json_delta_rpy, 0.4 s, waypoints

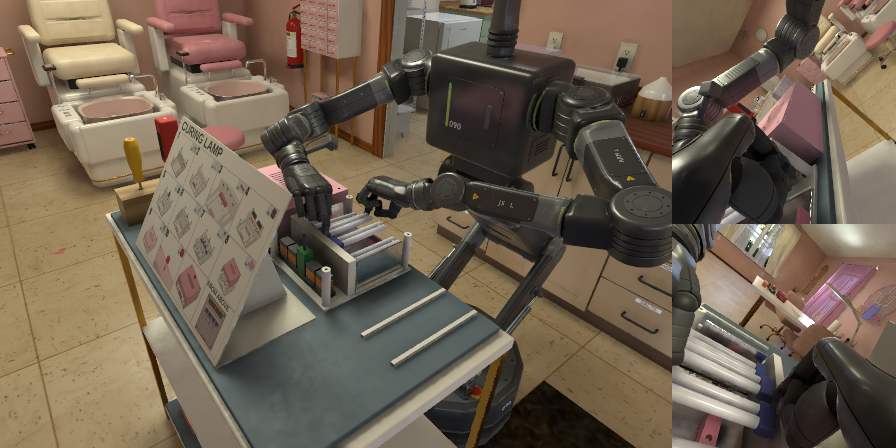R 536 23 109, 10 44 -89, 18 88 45, 0, tips 21 44 80, 18 45 123, 6 44 74, -10 40 66, -23 39 60. L 385 -22 72, 30 -46 -84, -10 86 -50, 0, tips 21 -44 80, 18 -46 124, 6 -44 74, -10 -40 66, -22 -39 60. Base. Camera 979 609 577, -53 -66 -53, -79 62 2

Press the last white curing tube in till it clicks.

{"right": {"position": {"x": 2.4, "y": -2.7, "z": -21.3}, "rotation": {"roll": -1.1, "pitch": 1.0, "yaw": -0.4}, "thumb": {"thumb_x": 0.4, "thumb_y": 0.1, "thumb_z": -0.1}, "index": {"index_x": -2.0, "index_y": -2.8, "index_z": -0.9}, "middle": {"middle_x": 0.3, "middle_y": -0.5, "middle_z": 0.4}, "ring": {"ring_x": -0.2, "ring_y": -0.3, "ring_z": 0.1}, "little": {"little_x": 0.4, "little_y": -0.3, "little_z": 0.6}}, "left": {"position": {"x": 15.5, "y": -8.1, "z": -0.1}, "rotation": {"roll": -1.0, "pitch": -0.7, "yaw": 0.3}, "thumb": {"thumb_x": -0.5, "thumb_y": -0.7, "thumb_z": -0.2}, "index": {"index_x": -0.5, "index_y": -0.6, "index_z": 0.3}, "middle": {"middle_x": 0.0, "middle_y": 0.0, "middle_z": -0.1}, "ring": {"ring_x": -0.5, "ring_y": -0.2, "ring_z": 0.7}, "little": {"little_x": 0.3, "little_y": 0.2, "little_z": 0.4}}, "base": {"forward": 0.1, "left": 0.0, "turn_left": 0.0}}
